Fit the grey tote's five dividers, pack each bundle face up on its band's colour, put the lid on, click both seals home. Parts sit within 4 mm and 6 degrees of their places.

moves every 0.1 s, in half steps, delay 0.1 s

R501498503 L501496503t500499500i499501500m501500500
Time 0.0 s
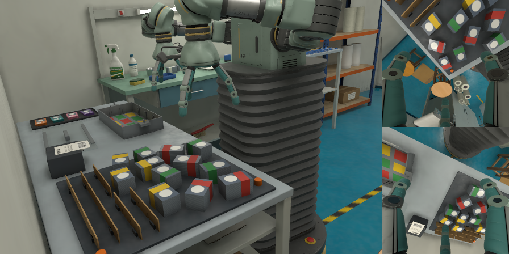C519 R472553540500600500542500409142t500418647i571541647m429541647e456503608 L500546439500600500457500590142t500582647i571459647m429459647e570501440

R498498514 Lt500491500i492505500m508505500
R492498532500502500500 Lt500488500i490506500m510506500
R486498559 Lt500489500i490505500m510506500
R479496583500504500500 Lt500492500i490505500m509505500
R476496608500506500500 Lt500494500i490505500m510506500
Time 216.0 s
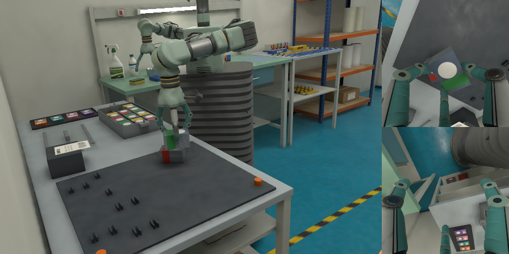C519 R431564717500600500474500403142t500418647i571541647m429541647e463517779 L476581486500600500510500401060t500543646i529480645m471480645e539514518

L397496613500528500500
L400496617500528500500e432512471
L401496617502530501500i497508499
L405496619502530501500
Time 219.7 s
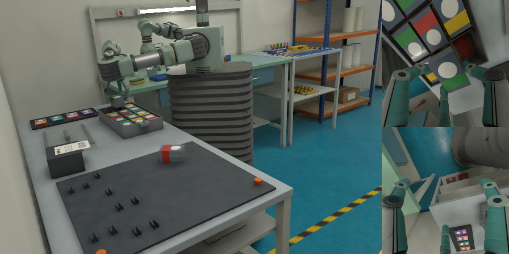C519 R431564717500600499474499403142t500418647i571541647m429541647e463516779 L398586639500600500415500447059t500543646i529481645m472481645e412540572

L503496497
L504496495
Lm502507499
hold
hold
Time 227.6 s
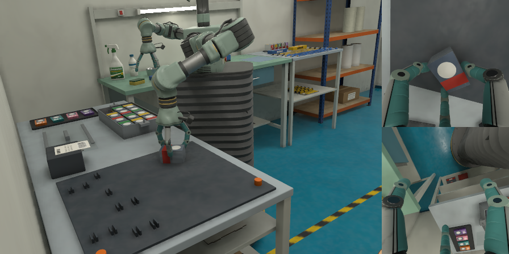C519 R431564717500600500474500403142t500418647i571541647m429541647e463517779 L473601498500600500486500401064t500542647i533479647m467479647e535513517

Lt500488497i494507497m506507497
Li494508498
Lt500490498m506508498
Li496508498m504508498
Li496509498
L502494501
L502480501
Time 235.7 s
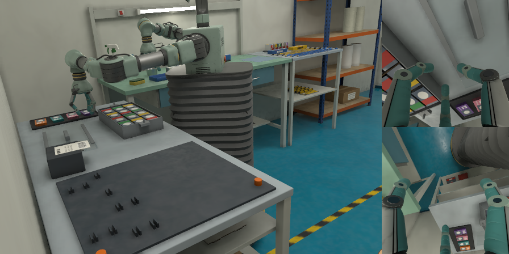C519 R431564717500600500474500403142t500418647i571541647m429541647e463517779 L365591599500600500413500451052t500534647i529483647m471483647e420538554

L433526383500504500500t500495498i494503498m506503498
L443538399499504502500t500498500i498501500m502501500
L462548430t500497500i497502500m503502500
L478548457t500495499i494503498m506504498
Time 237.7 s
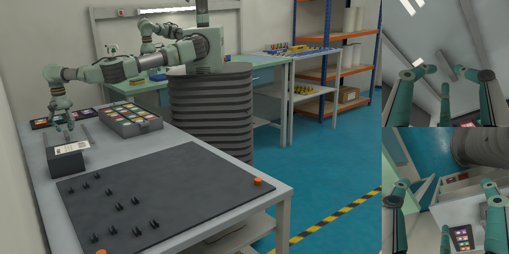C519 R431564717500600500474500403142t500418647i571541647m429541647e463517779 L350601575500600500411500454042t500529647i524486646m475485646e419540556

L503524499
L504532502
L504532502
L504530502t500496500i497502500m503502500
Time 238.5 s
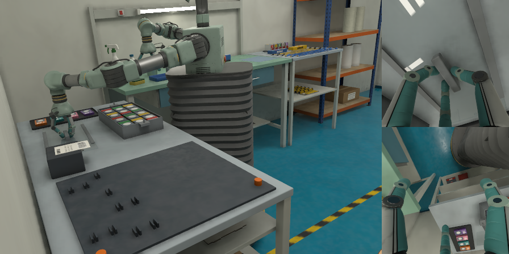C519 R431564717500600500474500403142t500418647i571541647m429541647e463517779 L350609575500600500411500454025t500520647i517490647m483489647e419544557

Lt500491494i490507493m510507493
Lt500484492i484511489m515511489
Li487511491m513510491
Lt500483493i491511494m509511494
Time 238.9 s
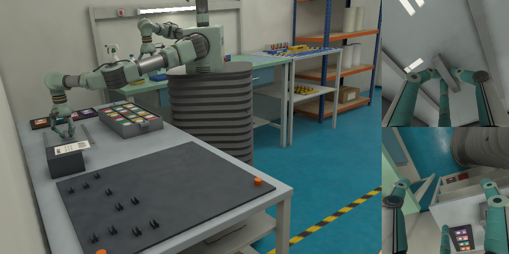C519 R431564717500600500474500403142t500418647i571541647m429541647e463516779 L350609575500600500411500454015t500519646i509491643m490490643e419545558

Lt500484492i494512495m506512495
Lt500485493i494513495
Lm505513495
Li495514494m504513495
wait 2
L504480500
L506462501t500483491i496514494m503513495
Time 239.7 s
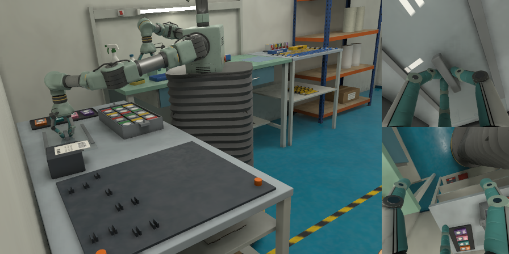C519 R431564717500600500474500403142t500418647i571541647m429541647e463516779 L350609575500600500411499454014t500520646i509492644m490491643e419545558

L511436505
L523416513t500482491i497514495m502513496
L545402527500498500500
L568400538499498502500t500483492i489508492m511508492
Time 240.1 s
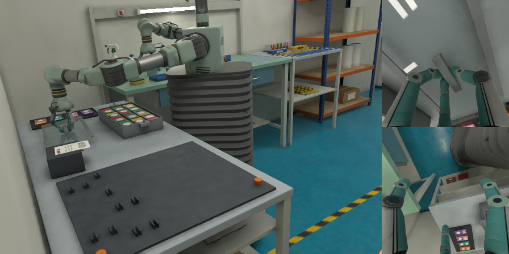C519 R431564717500600500474500403142t500418647i571541647m429541647e463516779 L351601576500600500411500454014t500521646i509493643m490493643e419542556

L591408551499496502500
L605422558499496502500
L616436565499494502500
L620448569499494502500
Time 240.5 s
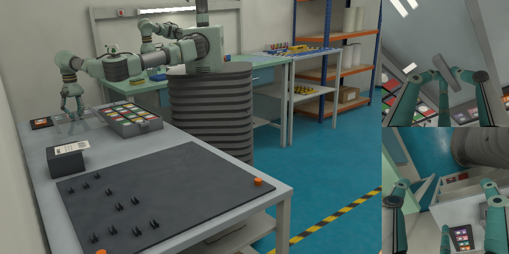C519 R431564717500600500474500403142t500418647i571541647m429541647e463516779 L364588583498600499412498452012t500520646i506492642m493492642e424536547

L622458570499494502500
L626468571499496502500
L626476571499496502500
L627484572499496502500
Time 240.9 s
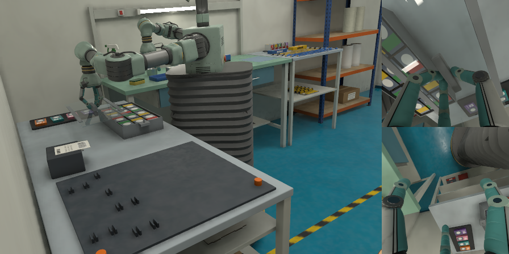C519 R431564717500600500474500403142t500418647i571541647m429541647e463516779 L383582593497600498414496450012t500520646i506491642m493491642e429535541

L627490572499494502500
L626494571
L616500565499496502500
L601508558
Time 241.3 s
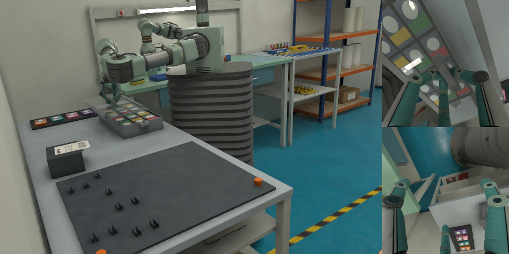C519 R431564717500600500474500403142t500418647i571541647m429541647e463516779 L399581602496600498415495448012t500520646i506491642m493491642e429536540

L575518542
L549526527498498499500
L526522514
hold
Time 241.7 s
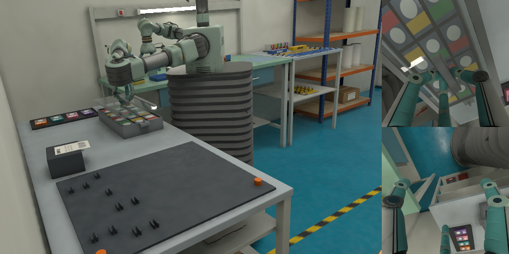C519 R431564717500600500474500403142t500418647i571541647m429541647e463516779 L413585610495600497415494447012t500520646i506491642m493491642e427540543

hold
hold
hold
L504498502501502503500
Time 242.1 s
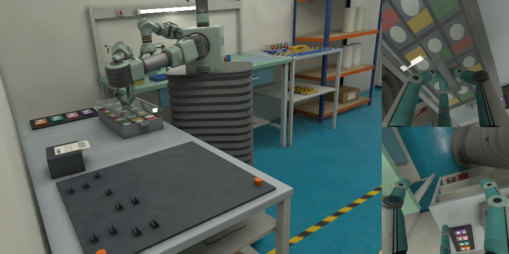C519 R431564717500600500474500403142t500418647i571541647m429541647e463516779 L414586610495600496416494446012t500520646i506491642m493491642e427541544

L504502502
L504508500500502504500
L503512499e503518499
L503516499
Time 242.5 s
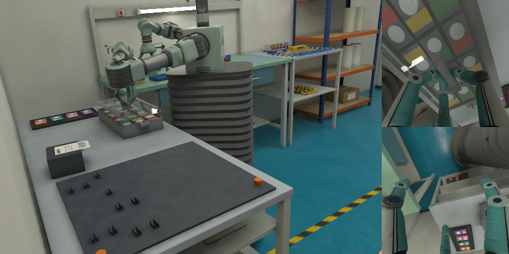C519 R431564717500600500474500403142t500418647i571541647m429541647e463516779 L414587610494600497415493447012t500520646i506491642m493491642e427542544

L502516501
L502514501
L502514501
L502512501
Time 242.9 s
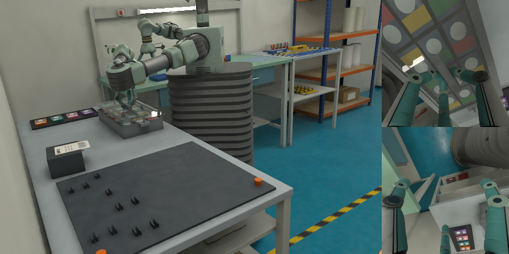C519 R431564717500600500474500403142t500418647i571541647m429541647e463517779 L414590610494600497415493447012t500520646i506491642m493491642e428545544

L502512501
L503512499
L503512499
L503508499
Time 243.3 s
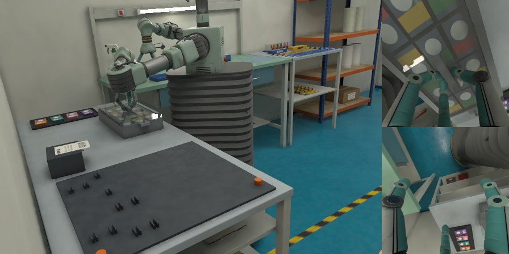C519 R431564717500600500474500403142t500418647i571541647m429541647e463517779 L414593610494600497415493447012t500520646i506491642m493491642e428546544

L502504501
hold
hold
hold
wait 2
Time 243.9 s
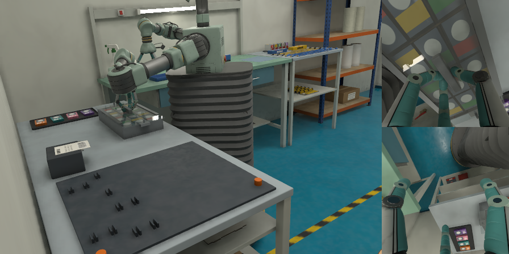C519 R431564717500600500474500403142t500418647i571541647m429541647e463517779 L414595610493600497415493447012t500520646i506491642m493491642e428547544

L503496499
L503498499
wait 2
L503500499t500487495i494507496m506507496
Lt500496499i498502499m502502499
Lt500501500i501500500m499500500
Lt500502500i502499500m498499500
Lt500503499i503499500m497499500
Lt500504499i504498500m496498500
Lt500505500i511496503m490497503
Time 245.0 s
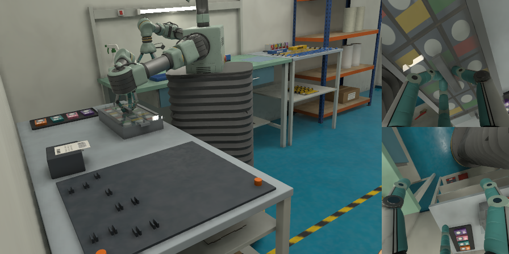C519 R431564717500600500474500403142t500418647i571541647m429541647e463517779 L414595610493600497415493447017t500523647i508490642m492490642e428548544

Lt500503500i511497503m489497503
Li510498503m490498503
Li506499502m494499502
L502494501i505499502m496499502
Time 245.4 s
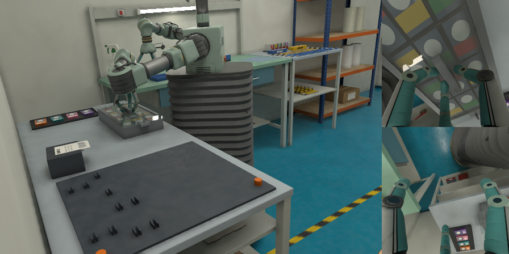C519 R431564717500600500474500403142t500418647i571541647m429541647e463517779 L414595610493600497415493447033t500527646i519487645m481487645e429548544

L502480501i505499502m497499502
L503462495m497499502
L505450469m498499501
L511448434i499500499m501501499
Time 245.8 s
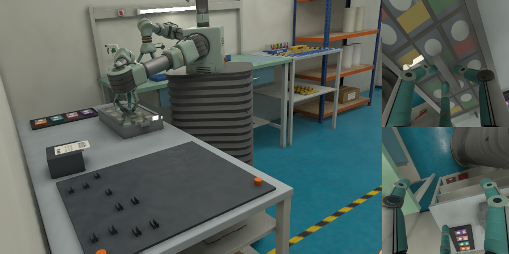C519 R431564717500600500474500403142t500418647i571541647m429541647e463517779 L414593610493600497415493447038t500527646i524487647m477487647e428546544

L518462398501500498500t500499500i499500499m500500499
L524476372i499501500
L532490356
L536496351t500501500m501500500
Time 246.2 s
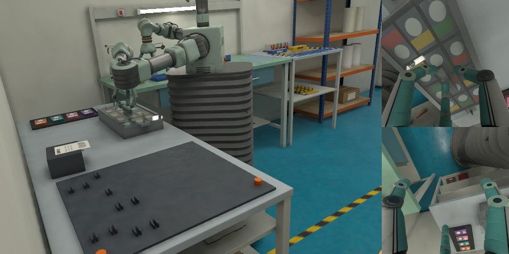C519 R431564717500600499474499403142t500418647i571541647m429541647e463517779 L415587598494600497415493447037t500527646i523487646m477487646e437541533

L542498352t500496499i495503498m506504498
L546496354500498500500t500501500i499500500m500501500
L549496355t500500501
L554496355i501499501m499499501
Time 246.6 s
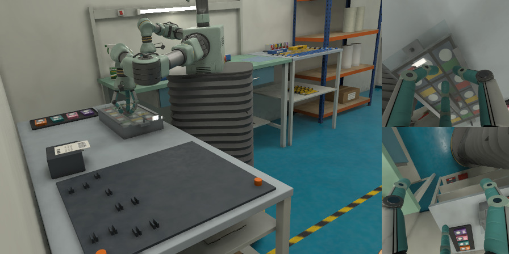C519 R431564717500600500474500403142t500418647i571541647m429541647e463517779 L421587575494600498415494447032t500525646i521488646m480488646e460535517

L558496357501498498500i501499500m499499500
L563496359m500499500
L567496361
L570496363e636444501
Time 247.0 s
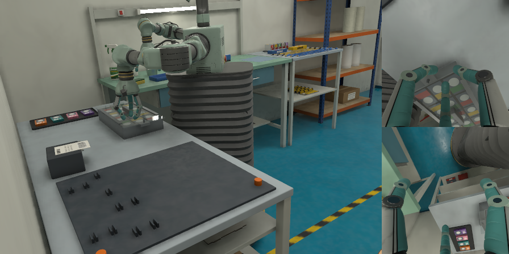C519 R431564717500600500474500403142t500418647i571541647m429541647e463517779 L427587555495600498416495446036t500526647i522487646m478487646e485525509

L576496365498498499500
L578496369
L582498371501498498500
L586498372501498498500
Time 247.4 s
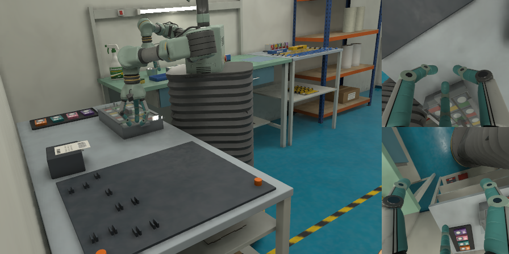C519 R431564717500600500474500403142t500418647i571541647m429541647e463517779 L439586531496600498416495446036t500526647i522487646m478487646e507516509

L591498375
L594496378t500499499e582476527
L599496381498498499500i499501500m501501500e573480527
L600496383t500499500e565486526
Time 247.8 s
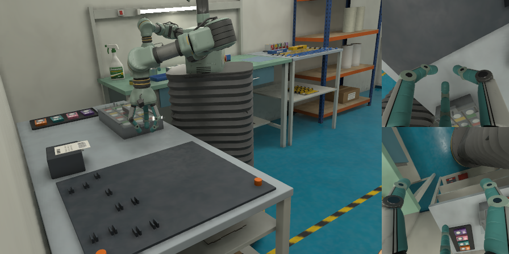C519 R431564717500600500474500403142t500418647i571541647m429541647e463517779 L451587512497600499417497445036t500526647i522487646m478487646e522510513

L605496388499498497500e557488524
L608496391
L611496395501498498500
L614496396
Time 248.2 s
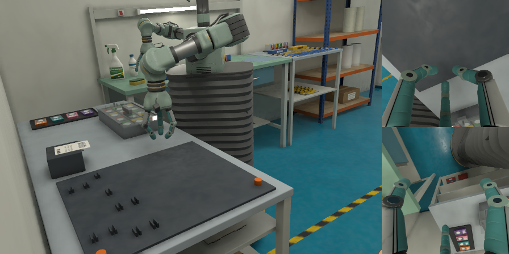C519 R431564717500600500474500403142t500418647i571541647m429541647e463517779 L466587494497600499417497444034t500525647i521488646m479488646e532508517

L619496401
L622496402e531504514
L624498408499498497500e524506511
L627498411e519514507
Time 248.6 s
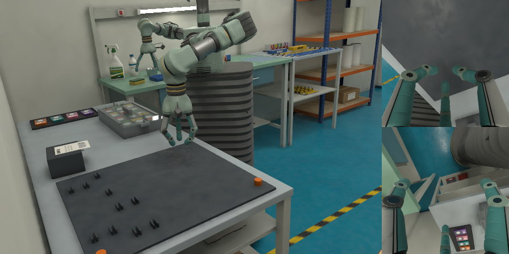C519 R431564717500600500474500403142t500418647i571541647m429541647e463517779 L483586477498600499417498444033t500525647i521488646m479488646e538507519

L629498417e514512504
L630498419e509518500
L635500424501500498500e502522496
L637508429e495530491
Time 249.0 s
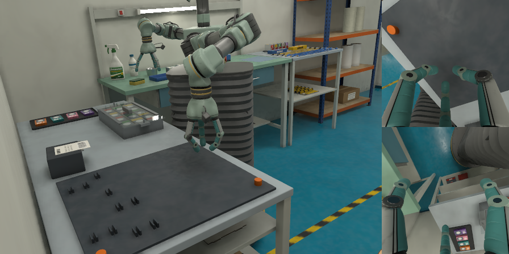C519 R431564717500600500474500403142t500418647i571541647m429541647e463517779 L502587463499600500418499443033t500525647i521488646m479488646e541509520

L637520433e489544486
L633534441e484560482
L620550450499498497500
L602562461
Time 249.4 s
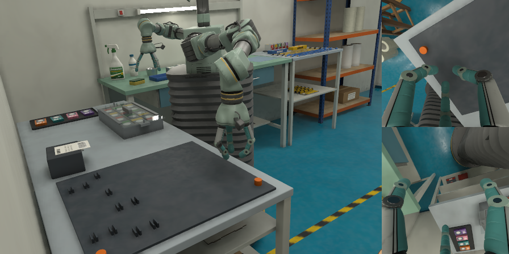C519 R431564717500600500474500403142t500418647i571541647m429541647e463517779 L523589452499600500418499443033t500525647i521488646m479488646e540515519

L572562474
L544556485
L520538494
hold
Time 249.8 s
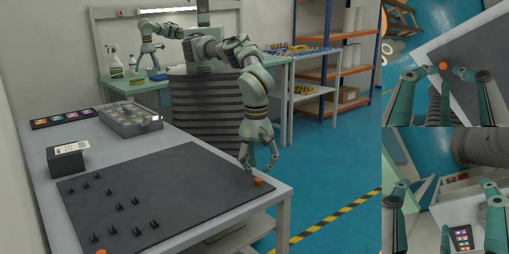C519 R431564717500600500474500403142t500418647i571541647m429541647e463517779 L536599447500600501419500442033t500525647i521488646m479488646e535527515

hold
hold
hold
L502506501
L502514501
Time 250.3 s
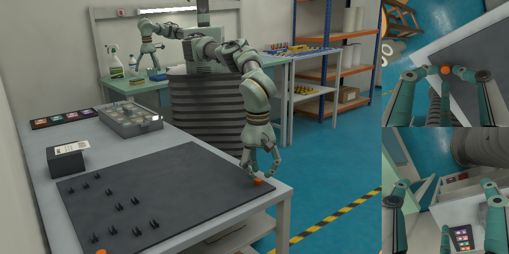C519 R431564717500600500474500403142t500418647i571541647m429541647e463517779 L536602446500600500418500442033t500525647i521488646m479488646e534529515

L504520502
L504524502
L502522501
L502522501t500496500i497502500m503502500
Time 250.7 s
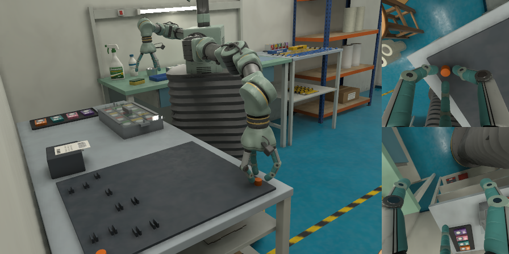C519 R431564717500600500474500403142t500418647i571541647m429541647e463517779 L537605446500600500419500442033t500525647i521488646m479488646e534531515

L501516503t500488500i490506500m509505500
L501510503t500488500m510506500
Lt500497500i495503500m505503500
Lt500497498i496502497m504502497
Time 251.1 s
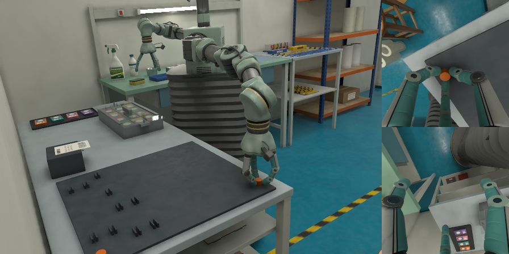C519 R431564717500600500474500403142t500418647i571541647m429541647e463517779 L536608446500600500418500442018t500516647i515491647m484491647e533534515

Lt500494496i492505495m508505495
Lt500493496i491504495m509505495
Li492504496
hold
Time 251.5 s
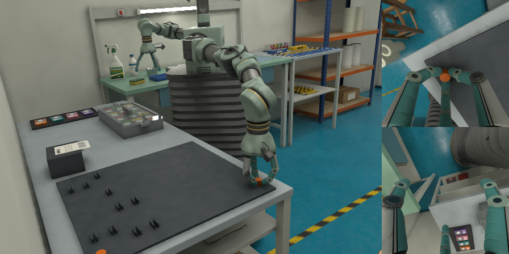C519 R431564717500600500474500403142t500418647i571541647m429541647e463517779 L536608446500600500418500442017t500515646i514492646m485492646e533534515

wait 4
L504496502
hold
hold
hold
L501482503
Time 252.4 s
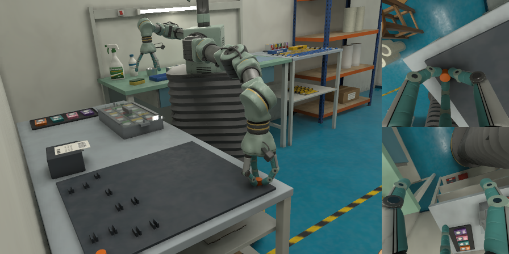C519 R431564717500600500474500403142t500418647i571541647m429541647e463517779 L537608446500600500418500442016t500515646i514492646m485492646e533534515

L501464503
L501440503
L501422503
L501414503
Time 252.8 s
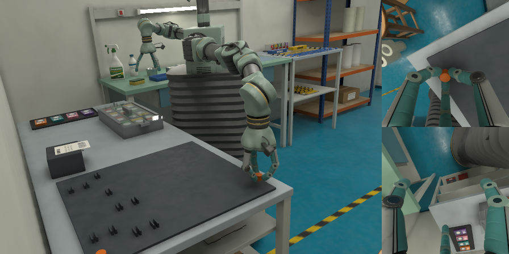C519 R431564717500600500474500403142t500418647i571541647m429541647e463517779 L537603446500600500418500442016t500515646i514492646m485492646e534531515

L501416503
L501430503
L502446501
L502466501
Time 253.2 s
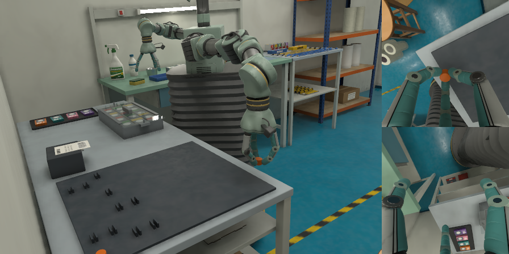C519 R431564717500600500474500403142t500418647i571541647m429541647e463517779 L537591446500600500419500442016t500515646i514492646m485492646e535522516

hold
Lt500495498m510505495
hold
hold
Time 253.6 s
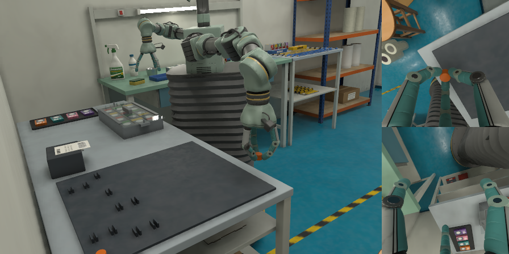C519 R431564717500600500474500403142t500418647i571541647m429541647e463517779 L537588446500600500418500442016t500515646i514492646m485492646e535520516

L489486506
L471476511
L441474519
L412478528
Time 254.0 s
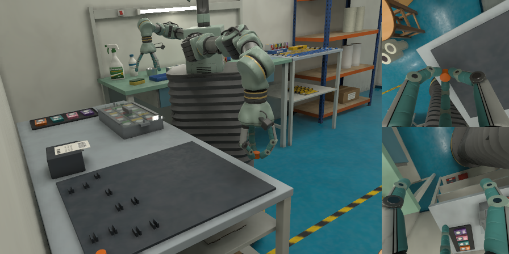C519 R431564717500600500474500403142t500418647i571541647m429541647e463517779 L534587447500600500419500442016t500515646i514492646m485492646e535518516

L386486537499502502500e512462512
L369492545e505466509
L361496552e498474504
L359496558e489476499
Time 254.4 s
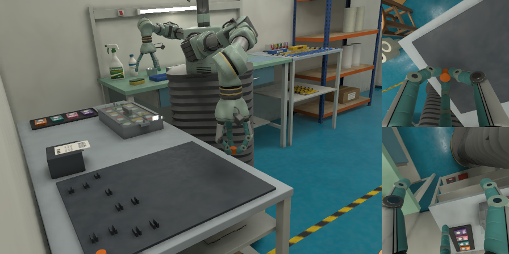C519 R431564717500600500474500403142t500418647i571541647m429541647e463517779 L517585452500600500418500443016t500515646i514492646m485492646e537512518

L360498563e482480496
L361496568e475482493
L363498573e471486491
L365496576500502500500e466488488
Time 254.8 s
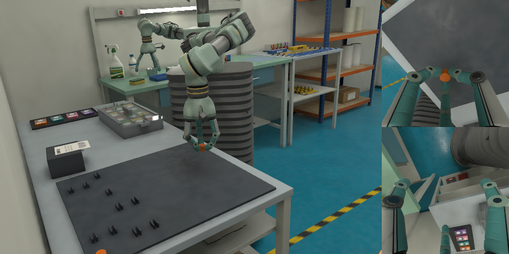C519 R431564717500600500474500403142t500418647i571541647m429541647e463517779 L496585462500600500418500443016t500515646i514492646m485492646e535508518

L370498581e461496484
L371498583
L373498589
L376496592
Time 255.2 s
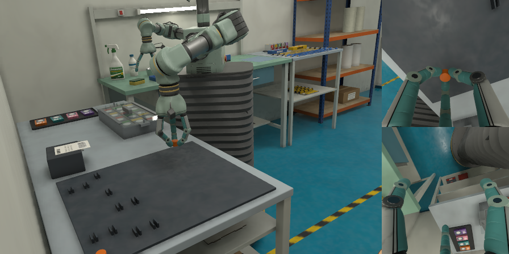C519 R431564717500600500474500403142t500418647i571541647m429541647e463517779 L475585474501600499417500444016t500515646i514492646m485492646e530507516

L380496597
L383496600e439514479
L386498604502502501500
L388498604
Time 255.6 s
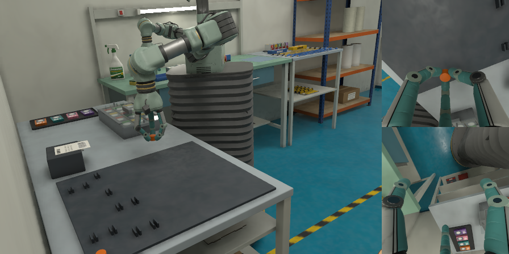C519 R431564717500600500474500403142t500418647i571541647m429541647e463517779 L457585489501600499417500444016t500515646i514492646m485492646e521506514

L390498608
L393496611
L396496615
L399496618
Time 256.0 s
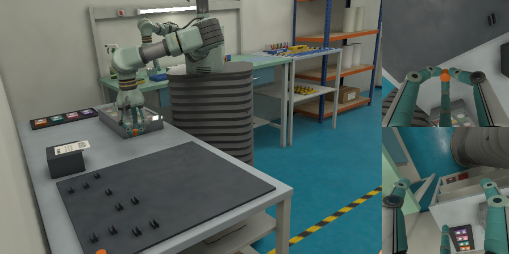C519 R431564717500600500474500403142t500418647i571541647m429541647e463517779 L440585506501600500417500444016t500515646i514492646m485492646e510510511

L404498621
L412498618499502502500
L437498588
L465496552
